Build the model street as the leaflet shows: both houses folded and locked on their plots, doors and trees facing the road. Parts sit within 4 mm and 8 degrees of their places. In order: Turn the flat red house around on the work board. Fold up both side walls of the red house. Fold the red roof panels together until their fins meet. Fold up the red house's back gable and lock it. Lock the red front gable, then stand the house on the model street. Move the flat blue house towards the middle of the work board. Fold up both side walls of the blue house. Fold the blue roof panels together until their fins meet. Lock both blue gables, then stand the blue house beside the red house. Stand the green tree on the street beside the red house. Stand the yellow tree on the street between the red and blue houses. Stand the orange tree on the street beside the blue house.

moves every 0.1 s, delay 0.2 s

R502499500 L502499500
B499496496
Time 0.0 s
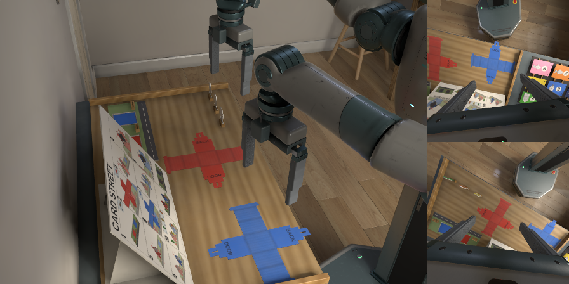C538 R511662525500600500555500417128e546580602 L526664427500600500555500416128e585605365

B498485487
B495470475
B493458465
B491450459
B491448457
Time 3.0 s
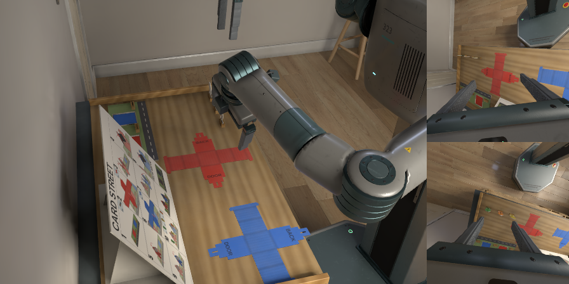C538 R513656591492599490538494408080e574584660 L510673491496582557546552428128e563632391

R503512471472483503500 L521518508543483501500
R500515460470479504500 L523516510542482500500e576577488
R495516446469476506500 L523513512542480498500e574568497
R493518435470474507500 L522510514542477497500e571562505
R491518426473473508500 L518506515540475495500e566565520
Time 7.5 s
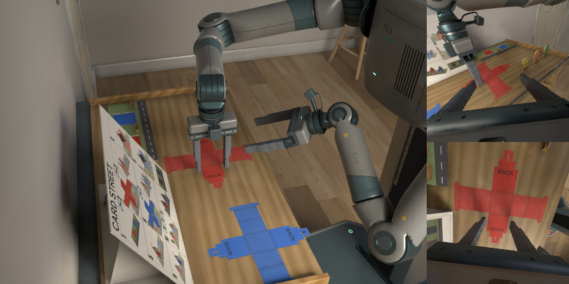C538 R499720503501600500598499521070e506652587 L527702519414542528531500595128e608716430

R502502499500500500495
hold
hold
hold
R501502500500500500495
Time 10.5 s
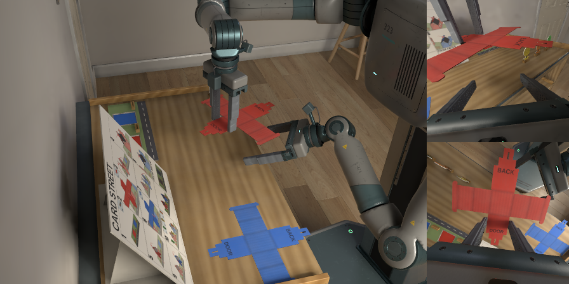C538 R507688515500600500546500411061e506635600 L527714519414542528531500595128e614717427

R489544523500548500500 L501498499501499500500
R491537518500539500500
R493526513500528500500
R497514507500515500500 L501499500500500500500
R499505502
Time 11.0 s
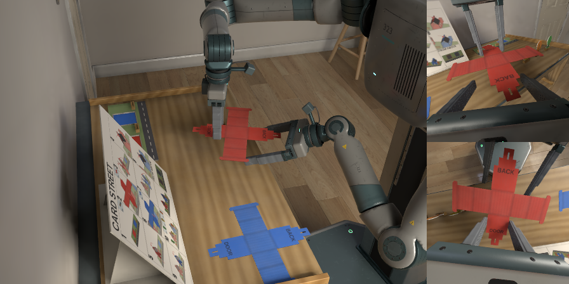C538 R503704525500600500482500402061e511643609 L527714519414542528530500595128e614718427

hold
hold
hold
hold
R502505500 L494503502
R503512499 L487508504
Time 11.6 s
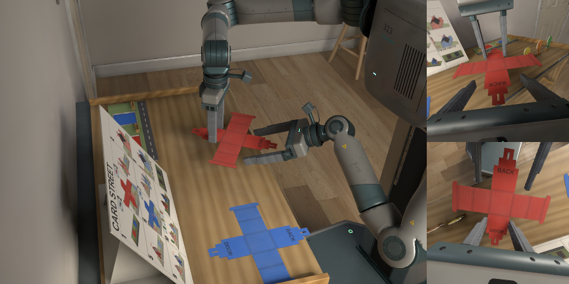C538 R502707527500600500470500405061e512644611 L527713519414542528530500595128e613718428

R504517499500501499500 L481511505
R503517499499501497500 L481511505
R503514499498500494500 L487508503
R503512499497500492500
R503510499497500491500
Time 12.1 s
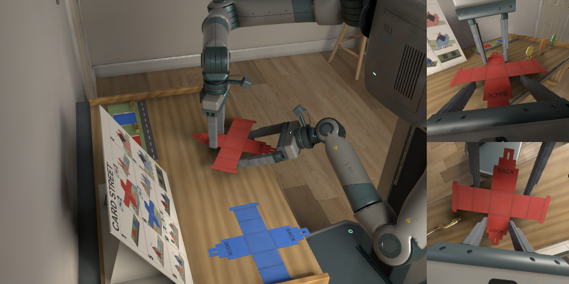C538 R503713527502600500469500405061e513647611 L521717521414542527530500595128e611717429

R502508499497500491513
R502505499498500493500
hold
hold
R501497499500500501500
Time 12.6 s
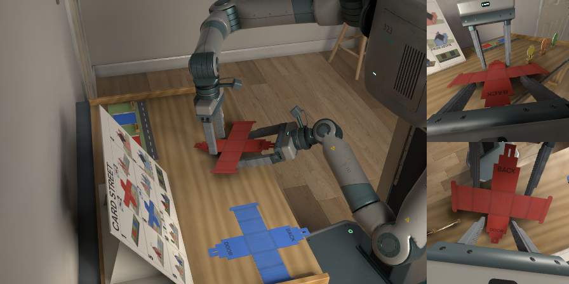C538 R503717527515599495469500405074e514649612 L520718521414542528530500595128e610717429

R501492500501500503500
R502485500502500505460
R509480498502500507460
R518479495502500508460
R529483491503500509460e493494490
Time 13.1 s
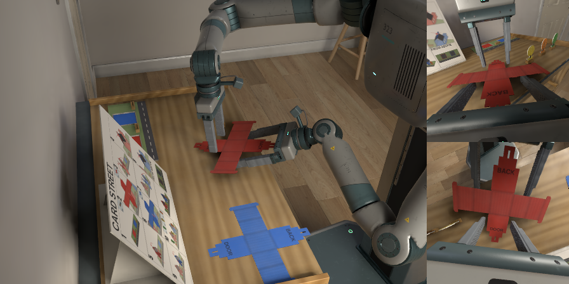C538 R504713527510599497469500405042e514648612 L520718521414542528530500595128e610717429

R535489489503500509467
R535498490
R530505491
R520513495
R512519497
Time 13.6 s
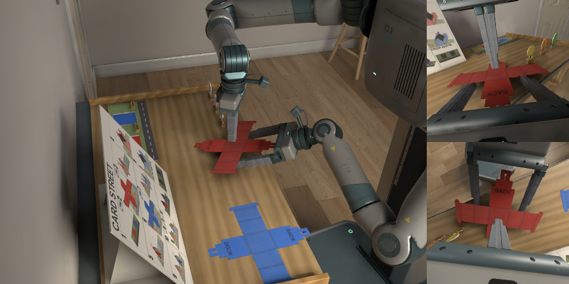C538 R515710523500600500469500405000e511647607 L520718521414542528530500595128e610717429

R506522499500500500500
R503522499
R502519499
R501516499
R501511499
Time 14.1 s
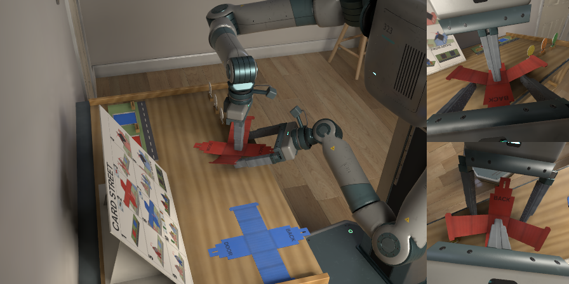C538 R519718522500600500469500405000e512652606 L520718521414542528530500595128e610717429

R501506500
hold
R501502500 L501499500500500500490
L501499500500500500490
L501499500500500500490
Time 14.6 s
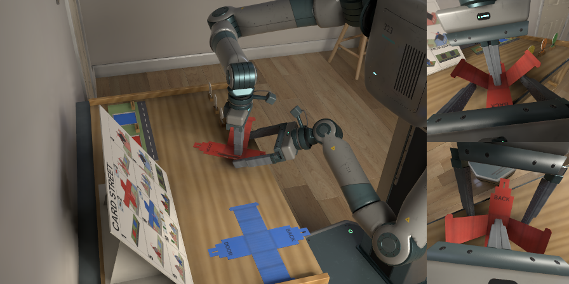C538 R519721521500600500469500405000e513654606 L520718521414542528530500595128e610717429

L501499499500500500460
L501499499500500500490
L501499499500500500490
L501499500500500500490
L501499500500500500490
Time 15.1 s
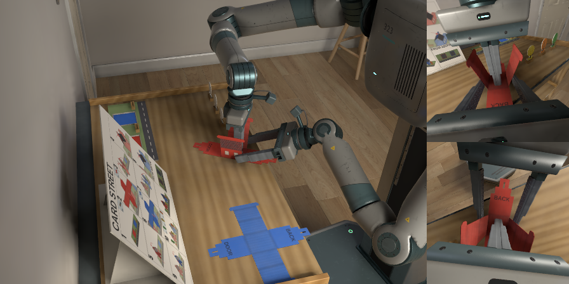C538 R519721521500600500469500405000e513654606 L520718521414543528530500595096e610717429

L501499500500500500495
hold
hold
hold
hold
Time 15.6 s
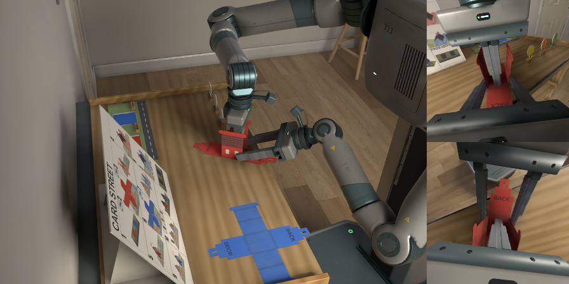C538 R519721521500600500469500405000e513654606 L520718521414543527530500595065e610717429

hold
R501484500
R499466500
R496445500
R495436501e489465499
R495440501
R496450501
R498468501
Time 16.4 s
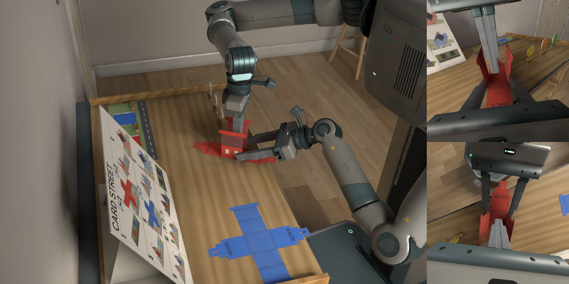C538 R518707522500600500469500405000e511647606 L520718521414543527530500595065e610717429

R499482500500500500540
R501493500500500500540
R501497500500500500540
R501499500500500500540
R501499500500500500540
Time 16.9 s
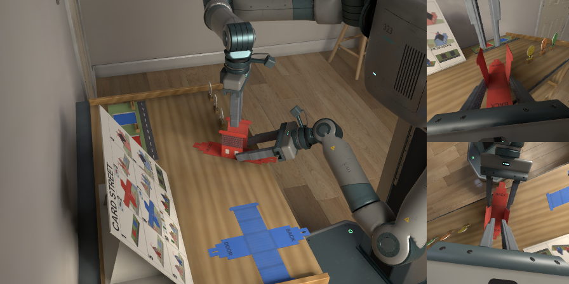C538 R516693522500600500469500405034e509639605 L520718521414543527530500595065e610717429

R501500499500500500520
hold
hold
R502501499
R502511500
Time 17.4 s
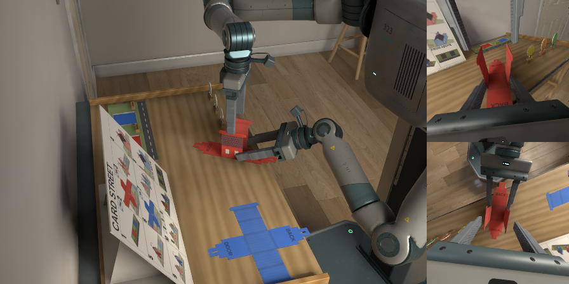C538 R516694522500600500469500405092e509639605 L520718521414543527530500595065e610717429

R502522500
R501524500
R501519500
R501510499
R501505499500500500472 L503499499500500501505
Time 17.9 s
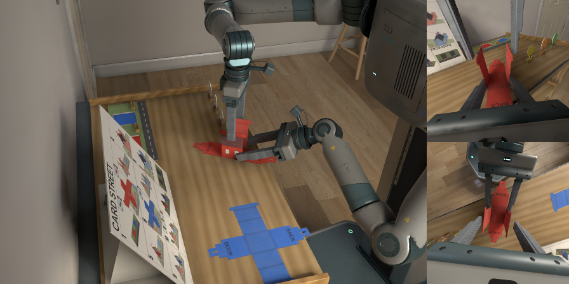C538 R516700522500600500469500405092e509643606 L520718521414543527530500595065e610717429

L515497495
L526496492e519505493
L528495492e520505493
L521497494e515504495
R502499500 L512498497
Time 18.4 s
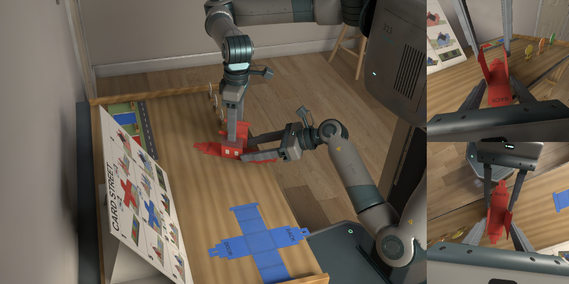C538 R516702522500600500469500405064e510644606 L525717520414542527530500595070e613718428

hold
R501499500
hold
L501499499500500500460
L501499499500500500460
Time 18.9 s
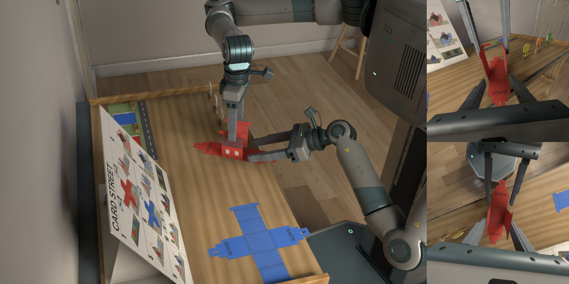C538 R516702522500600500469500405064e510644606 L529717519414542528530500595070e617719427

L501499499500500500464
hold
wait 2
L493499502
L478499507
L470499509
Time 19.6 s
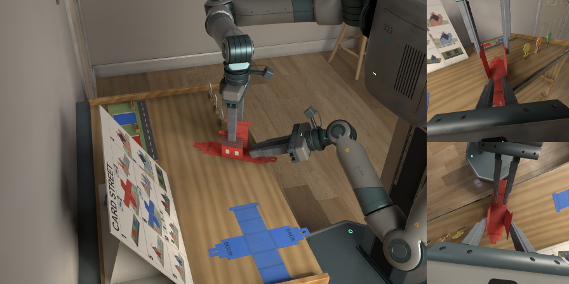C538 R516702522500600500469500405064e510644606 L529717518414542527530500595022e616719427

L476499508
L487499504
hold
L500498500500500500515
hold
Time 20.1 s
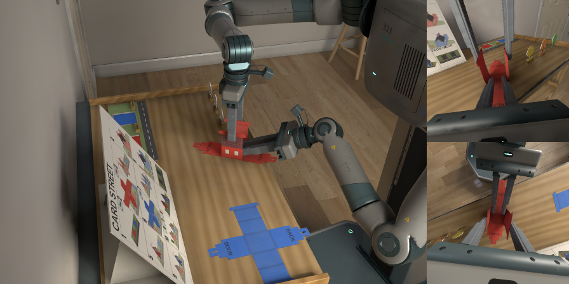C538 R516702522500600500469500405064e510644606 L520717521414542527530500595022e610717430

hold
hold
R501499500500500500490 L501499499
R502499499500500501490
R502499499500500501490
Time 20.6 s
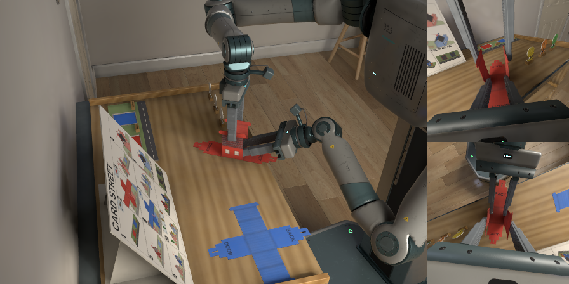C538 R516702522500600500469500405063e510644606 L519717522414543527530500595037e610717430

R502499499501500500490
R501499500501500500490
R501499500500500500490
R501499500500500500490
R501499500500500500490
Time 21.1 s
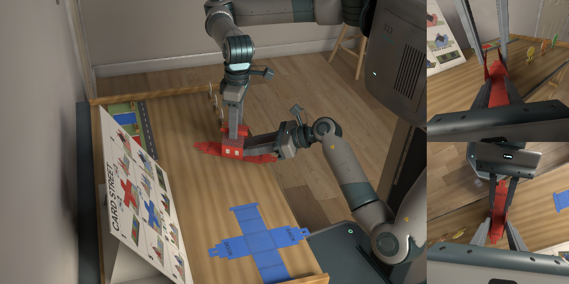C538 R516702522500600500469500405044e510644606 L519717521414543527530500595037e610717430

R501499499500500500490
R501499499500500500490
R501499499500500500475
hold
hold
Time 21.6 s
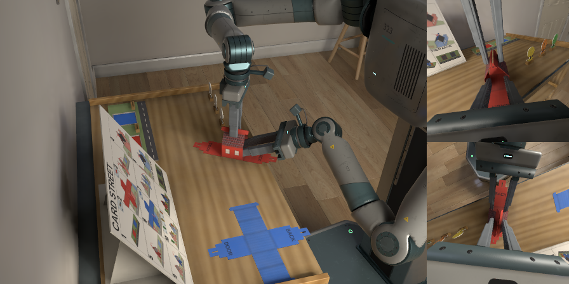C538 R516702522500600500469500405011e510644606 L520717521414543527530500595036e610717430

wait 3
R502500500
hold
R501500500500500500510
R501500499500500500506
hold
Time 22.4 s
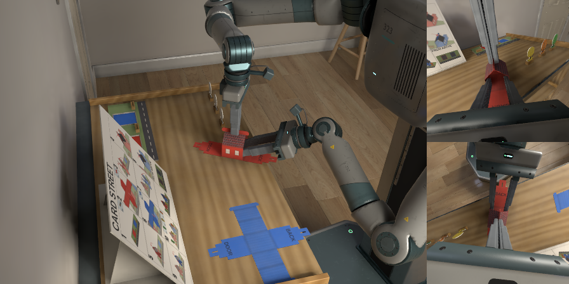C538 R516703522500600500469500405001e510644606 L520717521414542527530500595037e610717430

hold
R502499499500500501495
hold
L503499500500500500493
L510499497
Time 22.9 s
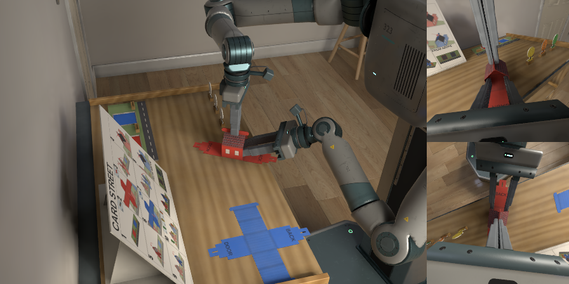C538 R516703522500600500469500405001e510645606 L520717521414542527530500595037e610717430

L520499494
R501499500 L531500490
L537500489
L533500491
L523500494
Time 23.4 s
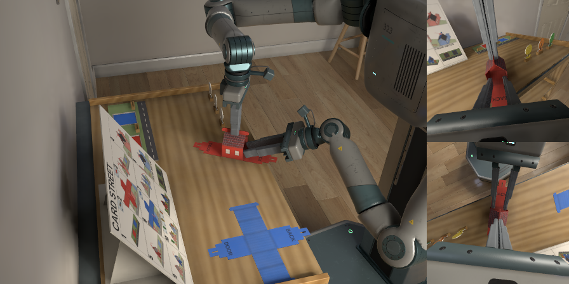C538 R516703522500600500469500405001e510645606 L526717519414543527530500595030e613718428

L512500497
L505500498500500500540
L502500499500500500540
L501499499500500500538
L501499500
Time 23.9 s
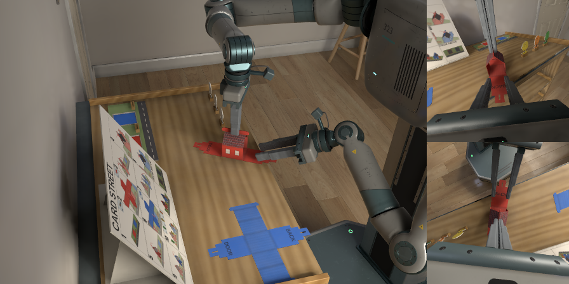C538 R516703522500600500469500405001e510645606 L534717517414543527530500595068e620719425

hold
hold
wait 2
R501482500
R501465500
R501454500
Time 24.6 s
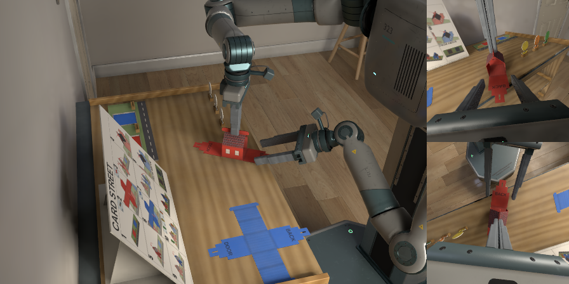C538 R516703522500600500469500405001e510645606 L534717517414543527530500595076e620719425

R502456500
R502468500
R501479499
R501490499
hold
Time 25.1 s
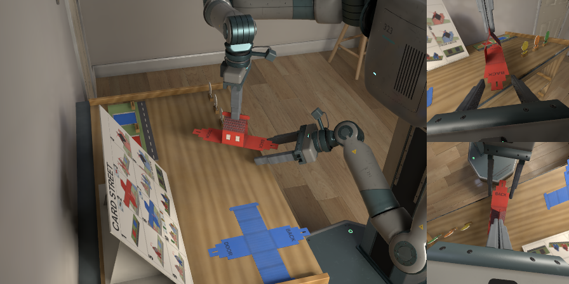C538 R516688523499600500469500405001e508637605 L534717517414543527530500595076e620719425

hold
L501499499500500501460
L501499499500500501460
L502499499500500500475
hold
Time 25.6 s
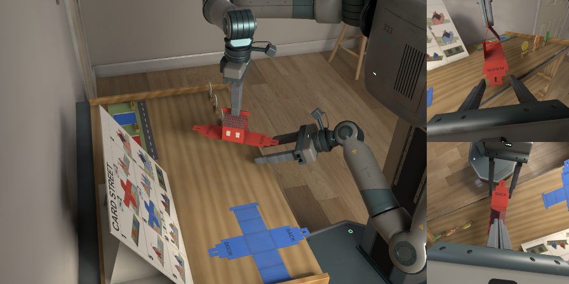C538 R516685522500600500469500405001e507636604 L533717517414543527530500595055e620719425

R502501500 L501499500500500500470
R502510500
R501520500
R501531500e504514504 L501498500
R501535500 L501495499
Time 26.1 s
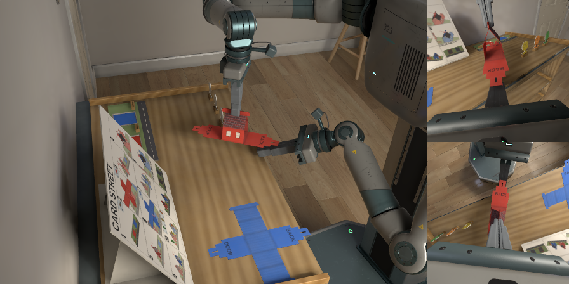C538 R516686522500600500469500405001e508636604 L534717517414542527530500595000e620719425

R501534500 L499488500
R501528499 L497481501
R501519499 L493479502
R502510499 L490480503
R501504500 L489484503
